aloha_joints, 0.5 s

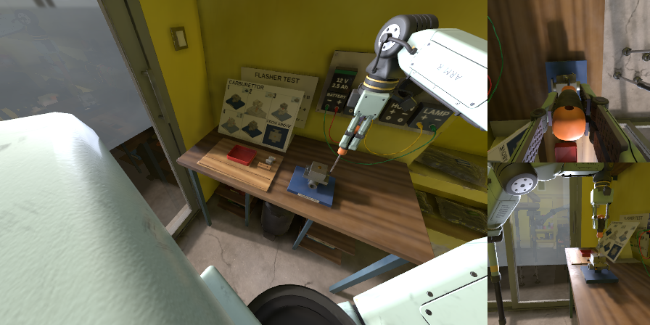R joints 37 119 -79 84 -63 103 131, 730 99 1063, 0 -2 -100, -97 -22 0, 31. Torso joints 618. Base. Camera 216 56 1352, 52 50 -69, 69 -73 0
[0.638, 2.069, -1.376, 1.472, -1.097, 1.801, 2.279, 0.25, 0.618, 0.000, 0.000, 0.000]

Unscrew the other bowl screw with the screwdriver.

[0.609, 2.066, -1.390, 1.434, -1.100, 1.812, 2.700, 0.18, 0.618, 0.000, 0.000, 0.000]
